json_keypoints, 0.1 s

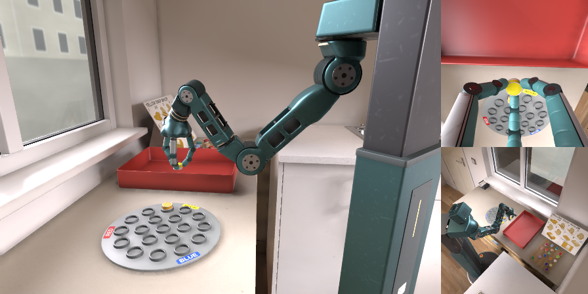R 395 351 937, 0 0 -100, -95 -33 0, 25, tips 0 -22 152, 17 10 153, -18 10 152. Base. Camera -394 735 1239, 79 -55 -27, -58 -82 -1
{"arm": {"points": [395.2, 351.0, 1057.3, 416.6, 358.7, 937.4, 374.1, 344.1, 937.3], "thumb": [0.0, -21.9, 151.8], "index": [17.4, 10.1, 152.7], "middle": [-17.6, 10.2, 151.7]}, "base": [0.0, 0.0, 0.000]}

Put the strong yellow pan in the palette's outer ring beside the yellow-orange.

{"arm": {"points": [343.1, 371.4, 1049.2, 357.0, 378.0, 929.2, 329.3, 365.6, 929.2], "thumb": [0.0, -13.9, 148.2], "index": [7.4, 2.1, 147.7], "middle": [-9.6, 4.2, 147.7]}}
